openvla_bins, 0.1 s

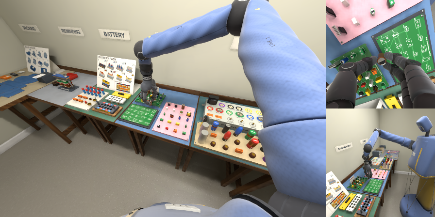R -98 -59 817, 1 74 68, -76 45 -48, 15, tips 0 -20 177, 15 18 179, -15 18 178. Base. Head -7 43. Camera 1424, 0 -73 -69

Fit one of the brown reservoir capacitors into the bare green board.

109 129 130 128 128 128 1 128 128 128 128 128 128 128 128 128 128 128 128 128 128
